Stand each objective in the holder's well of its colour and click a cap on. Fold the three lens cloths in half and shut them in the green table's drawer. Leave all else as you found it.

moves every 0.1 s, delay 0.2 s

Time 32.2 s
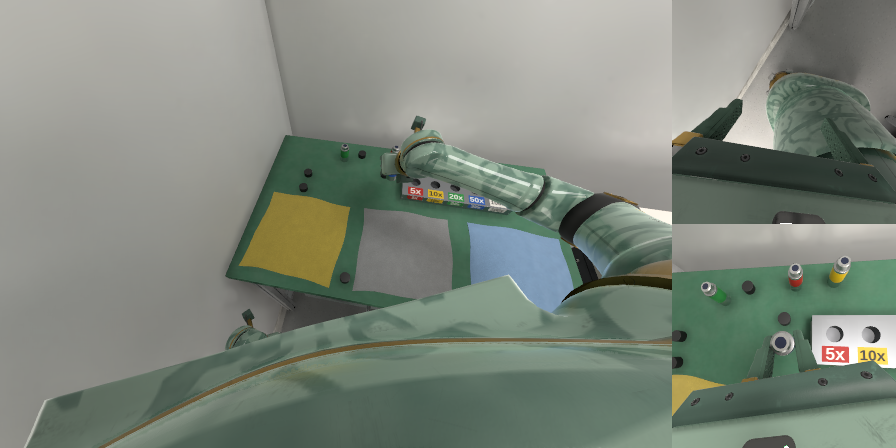C561 R544621360499582558600500502027e604576291 L449698250500600500597500523110e447604188

R555499495500512500500
R555499495500511500500
R556499495500511499500
R555499494499511499500
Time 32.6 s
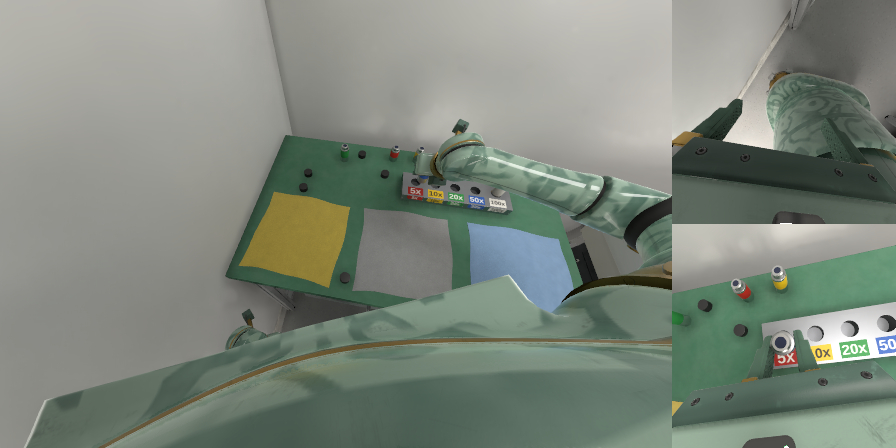C561 R567621358508582557599501485027e617567283 L449698250500600500597500523110e447604188

R555499494500511499500
R555499494500511500500
R553500494500511500500
R544503495500510500500
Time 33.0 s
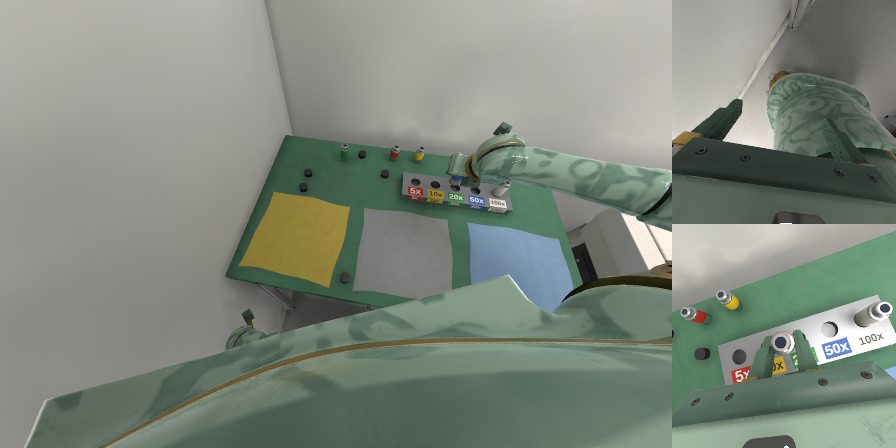C561 R590621355518582555595500470027e626554276 L449698250500600500597500523110e447604188

R532508496500507499500
R517511498
R506510499500501500500
R500506499
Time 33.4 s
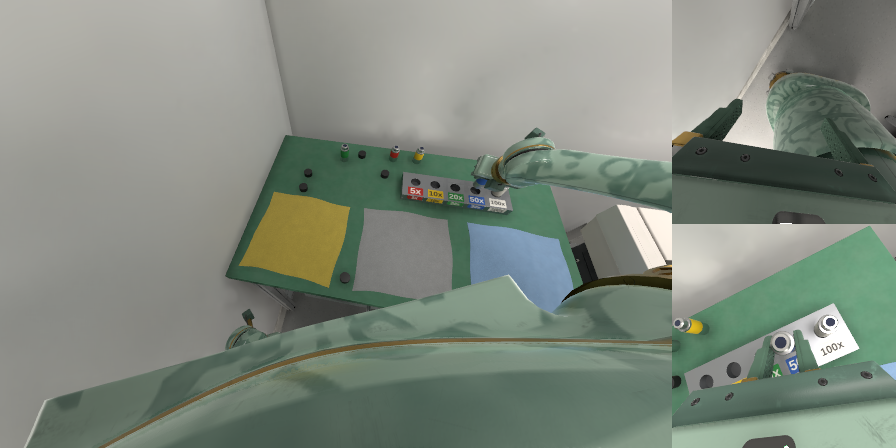C561 R606624353524582552591500458027e630545272 L449698250500600500597500523110e447604188

R500502499
hold
hold
hold
hold
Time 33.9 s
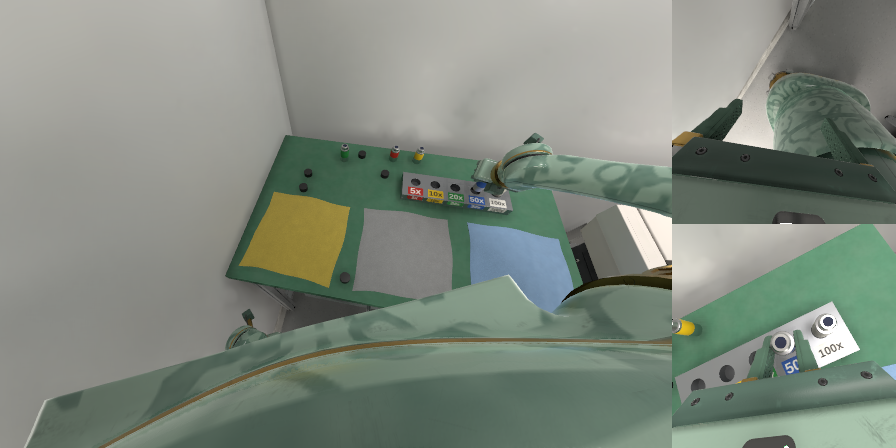C561 R607626353524582552591500458027e630547272 L449698250500600500597500523110e447604188

R500500500
R500502500
R500504500
R500505499
R499505499
R499505499
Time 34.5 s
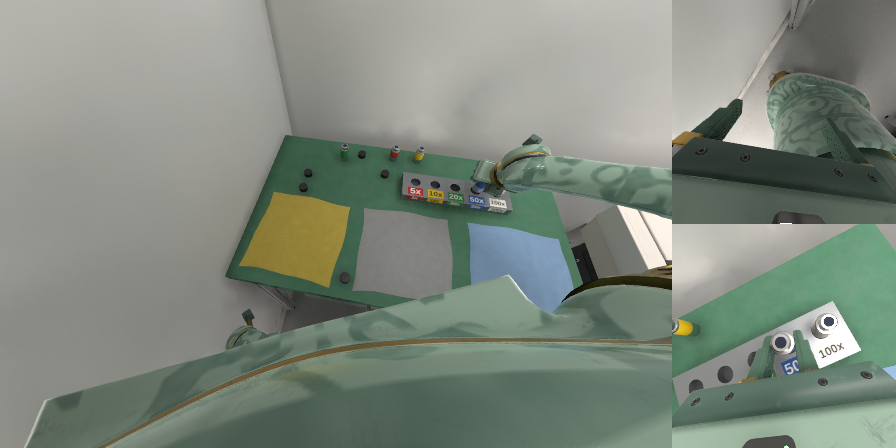C561 R607628353524582552591500458027e630547272 L449698250500600500597500523110e447604188

R500506500
R500506500
R500505500
R500504500
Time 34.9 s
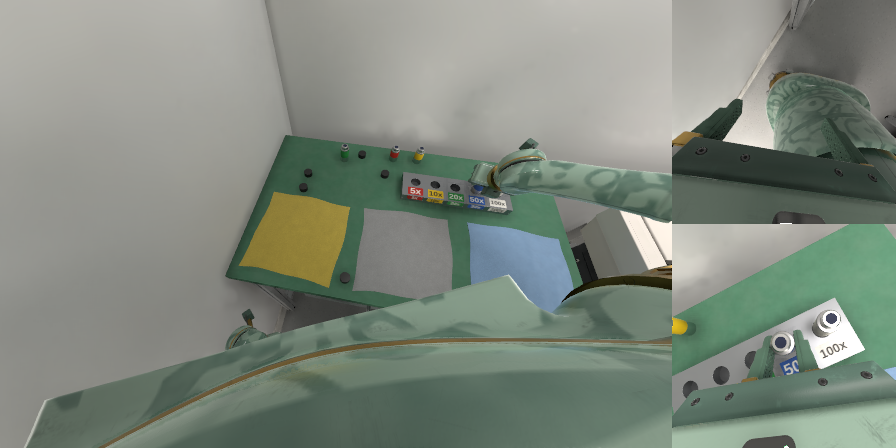C561 R607630353524582552591500458027e629549273 L449698250500600500597500523110e447604188

R500505499
R500505499
R500504500
R500503500
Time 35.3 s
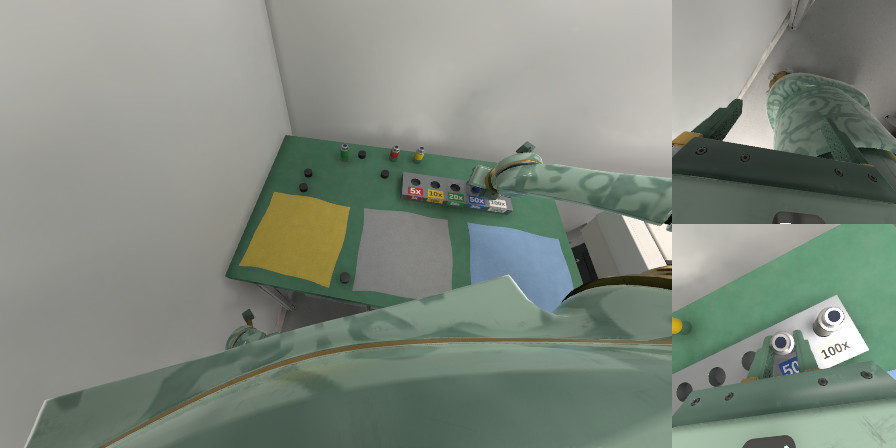C561 R607633353524582552591500458027e629551273 L449698250500600500597500523110e447604188

hold
R500500500
hold
hold
